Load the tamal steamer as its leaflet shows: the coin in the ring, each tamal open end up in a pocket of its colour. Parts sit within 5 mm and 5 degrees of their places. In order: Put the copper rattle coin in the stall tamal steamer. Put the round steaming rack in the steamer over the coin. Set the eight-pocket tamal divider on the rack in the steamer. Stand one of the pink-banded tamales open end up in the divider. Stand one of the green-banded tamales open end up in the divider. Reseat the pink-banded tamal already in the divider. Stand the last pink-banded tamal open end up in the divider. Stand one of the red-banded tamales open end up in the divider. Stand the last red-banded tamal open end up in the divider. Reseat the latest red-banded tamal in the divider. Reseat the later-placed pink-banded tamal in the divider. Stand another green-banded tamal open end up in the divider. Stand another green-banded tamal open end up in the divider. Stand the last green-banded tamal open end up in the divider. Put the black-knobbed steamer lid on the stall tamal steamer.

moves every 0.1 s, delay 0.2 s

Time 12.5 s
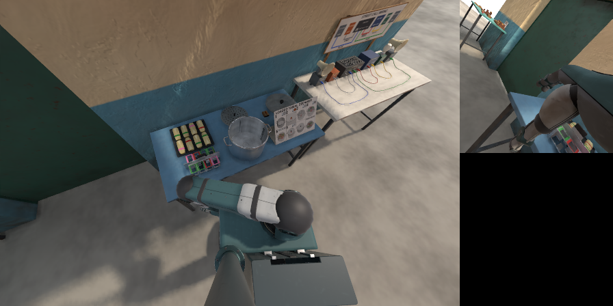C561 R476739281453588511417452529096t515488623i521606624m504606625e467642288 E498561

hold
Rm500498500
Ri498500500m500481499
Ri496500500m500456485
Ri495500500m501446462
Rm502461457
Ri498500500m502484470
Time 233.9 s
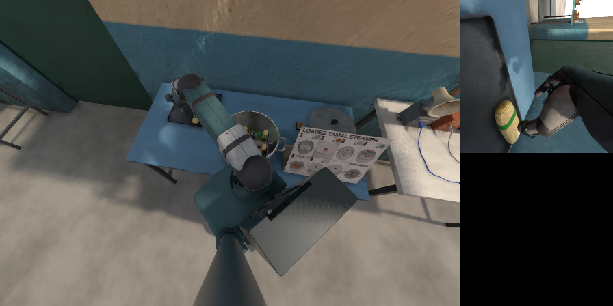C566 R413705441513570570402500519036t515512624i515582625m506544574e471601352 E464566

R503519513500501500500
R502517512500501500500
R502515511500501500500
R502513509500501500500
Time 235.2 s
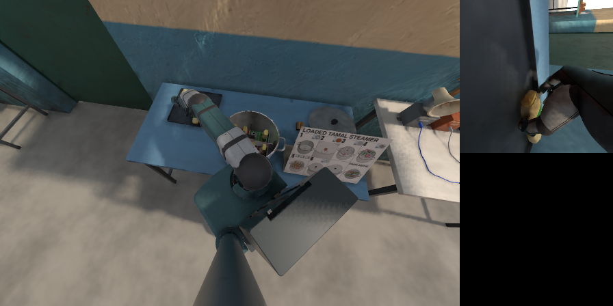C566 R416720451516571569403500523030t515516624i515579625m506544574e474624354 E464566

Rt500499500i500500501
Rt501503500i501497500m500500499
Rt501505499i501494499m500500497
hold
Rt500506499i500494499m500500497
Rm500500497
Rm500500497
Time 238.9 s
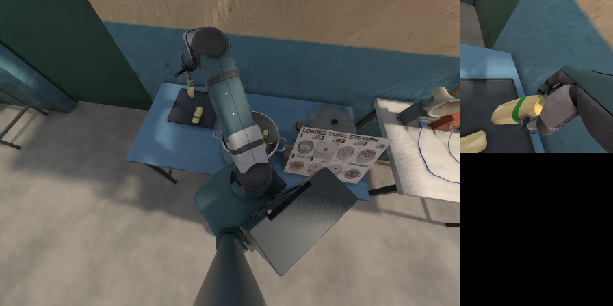C566 R445664439500600504456496590025t515519624i515574625m506544565e492564345 E464566

R516485484497516511500
R516485483497515511500
R516485483498515511500
R517486482499515512500
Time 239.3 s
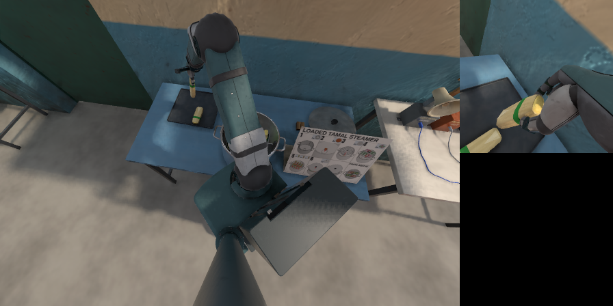C566 R451659432485599501478496598025t515519624i515574625m506544565e497555339 E464566

R517485481500515513500
R518484481500515513500
R518484480501514513500
R518484479502513513500
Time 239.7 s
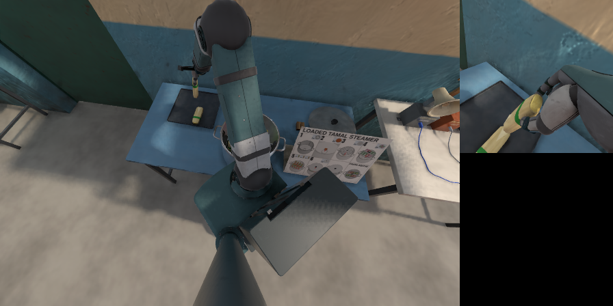C566 R457652424468594505501495600025t515519624i515574625m506544565e502547331 E464566

R519484478503513514500
R519483477503513514500
R519483477504512514500
R518484477505511514500
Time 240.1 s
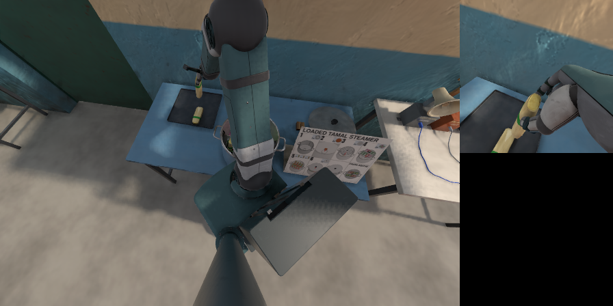C566 R464645416451586516522495597024t515519624i515574625m506544565e507540321 E464566

R516487480504509512500
R512489485503506508500
R506494493502503504500t500506500i501495500m500501500
R502498498
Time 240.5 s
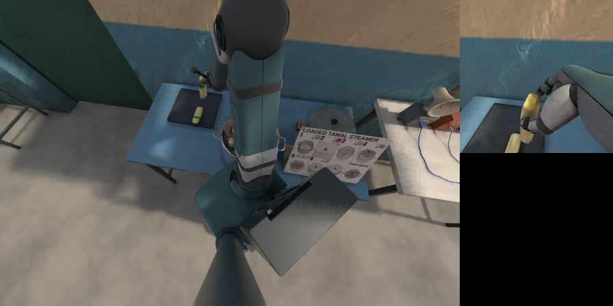C566 R471638407439574530538495592024t515519624i515573625m506544565e512535311 E464566

hold
R500500500500500500500t501507499i501493499
hold
B499500500
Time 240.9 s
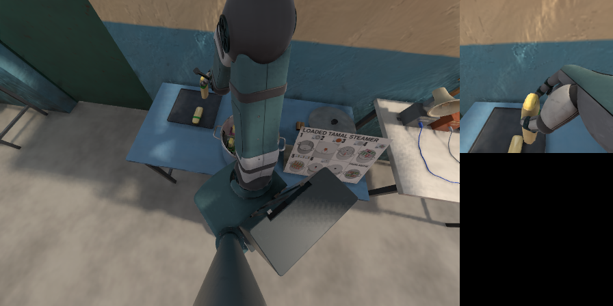C566 R473636405437571533541494591024t514520624i515574626m506544565e513534309 E464566

B494500500
B484500500
B472500504
B461499510
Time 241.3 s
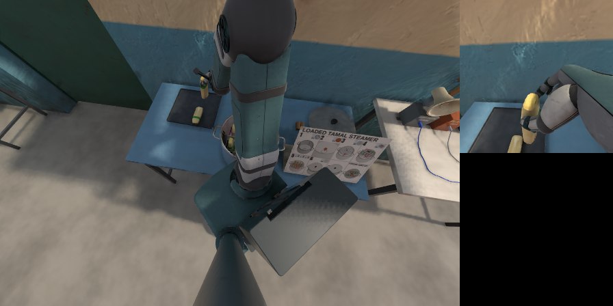C566 R473637405437571532541495591024t514520624i516573626m506545565e513534309 E464566

B452499512
B444498510
B437498509
B433498508
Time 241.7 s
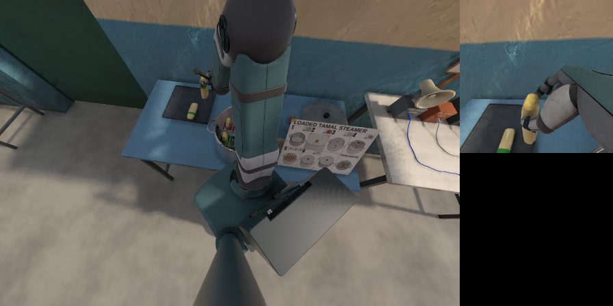C566 R473637405437571532541495591024t514520624i516573626m506545565e513534309 E464566

B431498506
B432497505
Rt502506499i500493499 B435497503
B440498500
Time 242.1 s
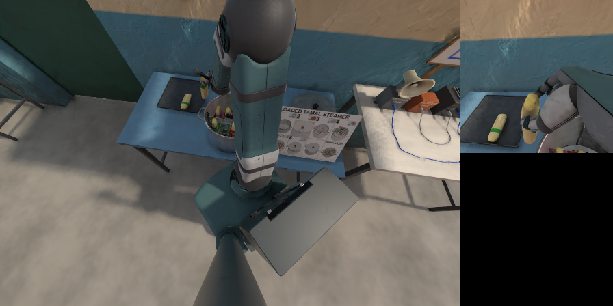C566 R473636405437571533541495591024t514520624i516573626m506545565e515534306 E464566

B447498498
B456498499
B466498498
B477498496
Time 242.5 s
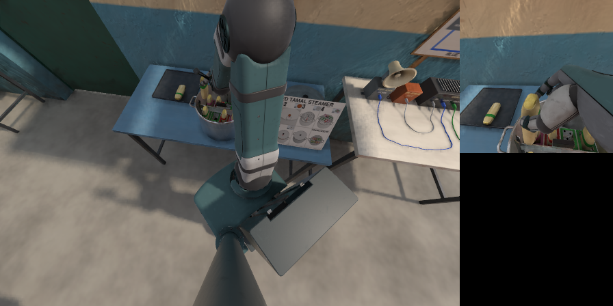C566 R473636405437571533541494591024t515520624i515573626m506545565e512534310 E464566

B489498496
hold
hold
hold
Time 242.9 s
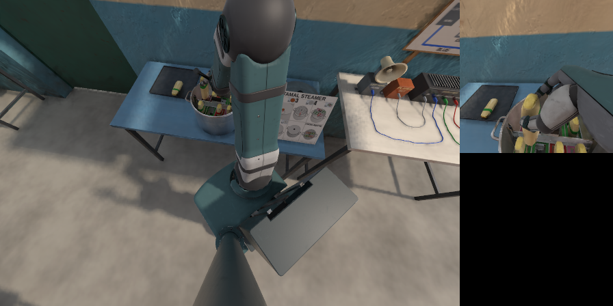C566 R473636406437571533541494591024t515520624i515573626m506545565e512534310 E464566

hold
hold
hold
hold
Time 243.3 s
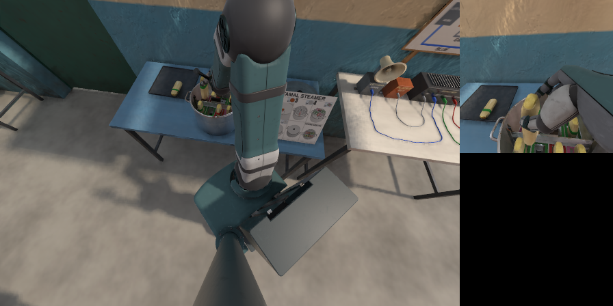C566 R473637405437571533541494591024t515520624i515573626m506545565e513534309 E464566

hold
R500510500499498497500 B500500500
R500522501497496493500
R500532501496494490500
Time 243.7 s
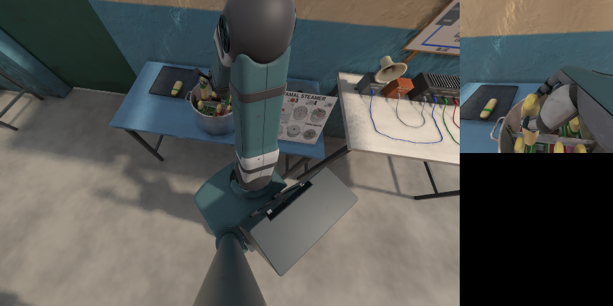C566 R473637405437571533541494591024t515520624i515573626m506545565e512534309 E464566

R501536501495493488500
R501536501496492488500
R501534501496492489500
R501526501497494491500
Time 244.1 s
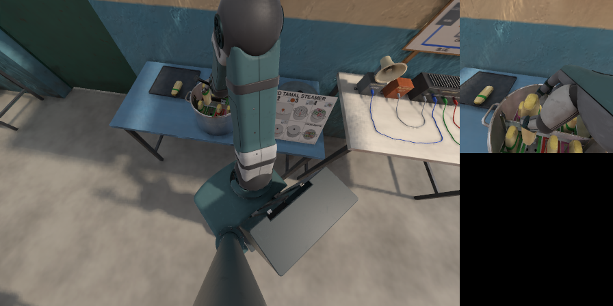C566 R473649405445580524533495594024t515520624i515573626m506545565e510537317 E464566

R501518500498495494500
R501509500500497496500
R500504500
hold
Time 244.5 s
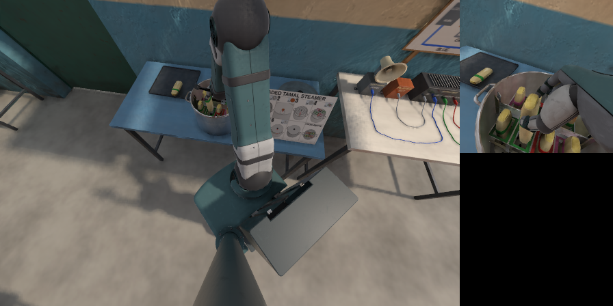C566 R474661405454588516524495597024t515520624i515573626m506545565e507542325 E464566

hold
hold
R500496500499497496500
R499493500498493492500
